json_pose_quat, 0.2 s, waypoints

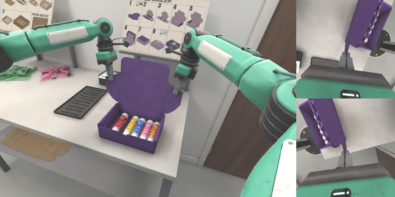R 729 -156 208, -9 17 -98, 98 -14 -11, 2. L 726 147 206, -9 -18 -98, -98 -15 11, 2. Base. Camera 172 -194 521, 80 23 -55, 31 -95 7
{"right": {"position": [0.729, -0.156, 0.208], "rotation": [0.091, -0.754, -0.651, -0.022], "gripper": 0.002}, "left": {"position": [0.726, 0.147, 0.206], "rotation": [0.095, 0.757, -0.647, 0.025], "gripper": 0.002}, "base": [0.000, 0.000, 0.000]}

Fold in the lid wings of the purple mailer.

{"right": {"position": [0.711, -0.147, 0.210], "rotation": [0.061, -0.910, -0.411, -0.018], "gripper": 0.000}, "left": {"position": [0.707, 0.137, 0.209], "rotation": [0.065, 0.911, -0.406, 0.018], "gripper": 0.000}, "base": [0.000, 0.000, 0.001]}
